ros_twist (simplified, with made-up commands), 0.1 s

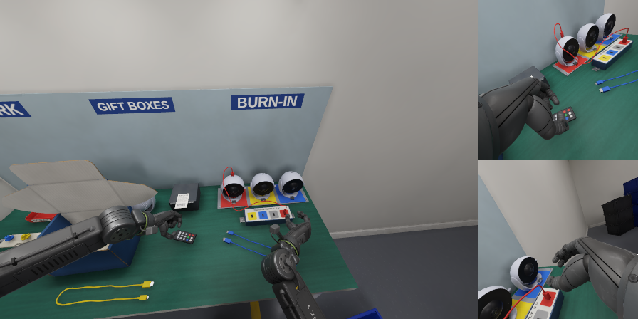R 440 -227 945, 92 -9 -39, -3 -99 15, 26, tips 12 20 105, 20 58 106, 5 59 105, -8 34 56, -18 33 50. L 432 185 916, -18 -35 -92, -96 26 9, 7, tips 14 -25 90, 15 -53 92, 5 -37 62, -8 -34 55, -18 -33 50. Base. Camera 138 -5 1460, 78 -6 -63, -8 -100 0

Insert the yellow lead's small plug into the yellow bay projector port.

right_twist: {linear: {x: 0.000, y: 0.000, z: 0.000}, angular: {x: 0.00, y: 0.00, z: 0.00}}
right_gripper: {position: 0.026}
right_thumb: {thumb_x: 0.000, thumb_y: 0.000, thumb_z: 0.000}
right_index: {index_x: 0.000, index_y: 0.000, index_z: 0.000}
right_middle: {middle_x: 0.000, middle_y: 0.000, middle_z: 0.000}
right_ring: {ring_x: 0.000, ring_y: 0.000, ring_z: 0.000}
right_little: {little_x: 0.000, little_y: 0.000, little_z: 0.000}
left_twist: {linear: {x: -0.127, y: 0.193, z: -0.034}, angular: {x: 0.42, y: -0.19, z: 0.30}}
left_gripper: {position: 0.007}
left_thumb: {thumb_x: 0.000, thumb_y: 0.000, thumb_z: 0.000}
left_index: {index_x: 0.000, index_y: 0.000, index_z: 0.000}
left_middle: {middle_x: 0.000, middle_y: 0.000, middle_z: 0.000}
left_ring: {ring_x: 0.000, ring_y: 0.000, ring_z: 0.000}
left_little: {little_x: 0.000, little_y: 0.000, little_z: 0.000}
cmd_vel: {linear: {x: 0.000, y: 0.000}, angular: {z: 0.00}}
